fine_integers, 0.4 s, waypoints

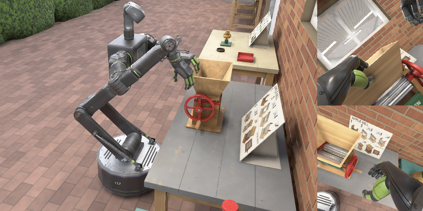R 441 -373 337, -20 28 -94, 97 -9 -24, 50, tips 15 14 124, 21 80 125, 4 80 125, -13 80 122, -28 82 109. L 468 -118 296, 64 -13 -76, -72 23 -65, 1, tips 16 -38 124, 21 -56 126, 1 -52 124, -11 -49 121, -28 -51 109. Base. Camera 669 -1642 925, -23 84 -49, 96 27 2
44085,-37274,33728,-20907,-18406,-488,5021,1488,1432,12440,2072,7952,12536,421,7954,12518,-1254,7984,12202,-2775,8169,10925,46807,-11823,29603,-15415,20612,-7149,83,1635,-3813,12420,2143,-5610,12579,121,-5183,12429,-1142,-4925,12103,-2790,-5116,10873,0,0,0

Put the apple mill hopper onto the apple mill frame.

44072,-37262,33739,-20910,-18409,-486,5049,1537,1348,12393,2075,7946,12539,404,8021,12453,-1251,7991,12199,-2791,8183,10929,46815,-11852,28879,-15416,20622,-7132,0,1544,-8212,9721,1861,-2842,11091,482,-3951,11690,-1067,-4272,11793,-2782,-5113,10871,3,8,0
